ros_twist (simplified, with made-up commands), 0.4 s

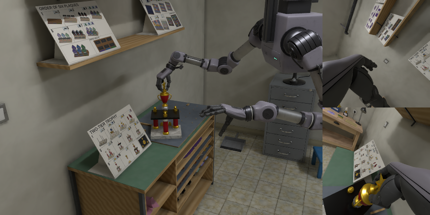R 591 -458 335, 1 5 -100, 90 44 3, 24, tips 15 26 124, 22 66 126, 5 64 125, -12 43 55, -28 40 51. L 421 286 427, 76 4 -65, -65 20 -73, 96, tips 15 12 123, 26 -105 124, 5 -106 125, -16 -106 122, -40 -102 103. Base. Camera 649 1405 975, -2 -92 -38, -100 4 -4

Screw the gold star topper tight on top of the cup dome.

right_twist: {linear: {x: 0.000, y: 0.000, z: 0.001}, angular: {x: 0.00, y: 0.00, z: 0.00}}
right_gripper: {position: 0.048}
right_thumb: {thumb_x: -0.002, thumb_y: -0.030, thumb_z: 0.000}
right_index: {index_x: 0.003, index_y: 0.031, index_z: 0.000}
right_middle: {middle_x: 0.000, middle_y: 0.037, middle_z: 0.000}
right_ring: {ring_x: 0.000, ring_y: -0.002, ring_z: 0.016}
right_little: {little_x: 0.002, little_y: -0.007, little_z: 0.013}
left_twist: {linear: {x: 0.000, y: 0.000, z: 0.000}, angular: {x: 0.00, y: 0.00, z: 0.00}}
left_gripper: {position: 0.096}
left_thumb: {thumb_x: 0.000, thumb_y: 0.000, thumb_z: 0.000}
left_index: {index_x: 0.000, index_y: 0.000, index_z: 0.000}
left_middle: {middle_x: 0.000, middle_y: 0.000, middle_z: 0.000}
left_ring: {ring_x: 0.000, ring_y: 0.000, ring_z: 0.000}
left_little: {little_x: 0.000, little_y: 0.000, little_z: 0.000}
cmd_vel: {linear: {x: 0.000, y: 0.000}, angular: {z: 0.000}}
